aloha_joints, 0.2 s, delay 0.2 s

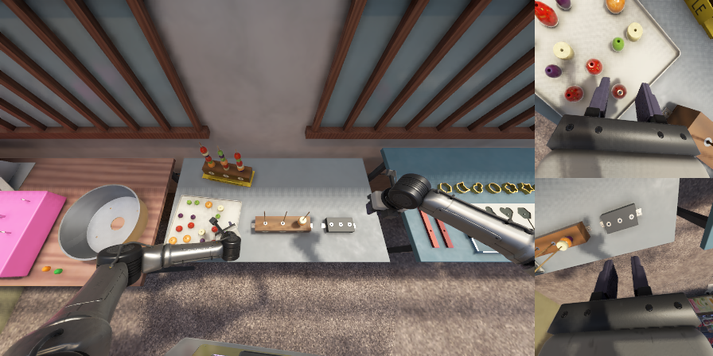R joints 69 66 -94 111 73 -71 48, 436 -354 318, 0 0 -100, 0 -100 0, 24. L joints 24 35 -87 97 -8 -84 -59, 352 214 82, 51 37 -78, 59 -81 0, 42. Torso joints 553. Base. Head 6 64. Camera 221 6 941, 43 4 -90, 10 -99 0
[0.427, 0.604, -1.527, 1.684, -0.131, -1.460, -1.028, 0.44, 1.205, 1.146, -1.646, 1.933, 1.273, -1.247, 0.841, 0.26, 0.553, 0.000, 0.000, 0.000, 0.101, 1.122]

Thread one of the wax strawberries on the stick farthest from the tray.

[0.419, 0.600, -1.525, 1.647, -0.136, -1.431, -1.015, 0.44, 1.205, 1.146, -1.646, 1.933, 1.273, -1.247, 0.841, 0.26, 0.553, 0.000, 0.000, 0.000, 0.102, 1.122]
